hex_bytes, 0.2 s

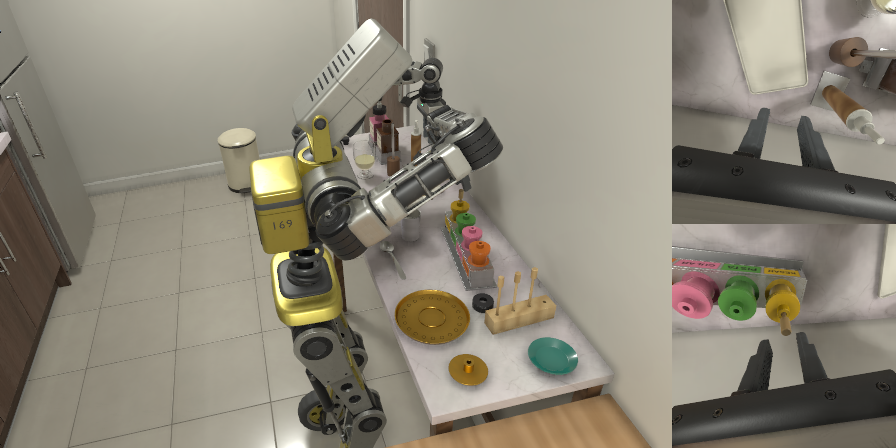R 278 744 1205, 31 94 14, -40 -1 92, 30. L 234 752 1508, -1 100 -1, -19 1 98, 34. Base. Camera 923, -5 58 82, 100 8 0

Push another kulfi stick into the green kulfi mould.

7A76A168F853874972BAD800800800800800800B05800800800
